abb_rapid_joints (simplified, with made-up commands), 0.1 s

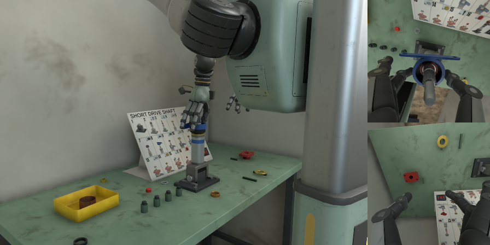R joints 125 47 -133 100 -70 20 31, 543 -337 267, 1 0 -100, -30 96 0, 70, tips 0 -45 144, 23 102 129, 0 43 145, -23 103 129. L joints 122 3 -120 110 -57 16 -51, 449 -10 241, 8 5 -100, 41 -91 -1, 59, tips 0 39 145, 23 -79 145, 0 -37 146, -23 -79 145. Torso joints 751. Base. Camera -437 635 423, 83 -54 -16, -55 -84 0
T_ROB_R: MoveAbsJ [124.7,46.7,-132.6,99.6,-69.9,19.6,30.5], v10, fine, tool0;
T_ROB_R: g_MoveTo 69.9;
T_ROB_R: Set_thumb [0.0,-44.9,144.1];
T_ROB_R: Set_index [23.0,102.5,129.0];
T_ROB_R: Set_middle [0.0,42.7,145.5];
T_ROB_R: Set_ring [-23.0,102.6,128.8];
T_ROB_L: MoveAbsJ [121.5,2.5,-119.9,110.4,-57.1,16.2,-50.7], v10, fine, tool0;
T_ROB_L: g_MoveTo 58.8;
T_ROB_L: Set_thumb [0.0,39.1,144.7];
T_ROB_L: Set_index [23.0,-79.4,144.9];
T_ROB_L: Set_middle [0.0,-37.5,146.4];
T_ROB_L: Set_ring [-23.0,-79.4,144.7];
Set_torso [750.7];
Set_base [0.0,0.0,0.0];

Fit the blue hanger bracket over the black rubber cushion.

T_ROB_R: g_MoveTo 70.2;
T_ROB_R: Set_thumb [0.0,-45.2,144.0];
T_ROB_R: Set_index [23.0,102.6,128.9];
T_ROB_R: Set_middle [0.0,42.8,145.4];
T_ROB_R: Set_ring [-23.0,101.9,129.3];
T_ROB_L: MoveAbsJ [121.3,2.0,-120.7,110.4,-56.3,15.7,-50.3], v40, fine, tool0;
T_ROB_L: g_MoveTo 43.8;
T_ROB_L: Set_thumb [0.0,11.3,137.9];
T_ROB_L: Set_index [23.0,-79.9,144.5];
T_ROB_L: Set_middle [0.0,2.6,132.4];
T_ROB_L: Set_ring [-23.0,-79.0,144.9];
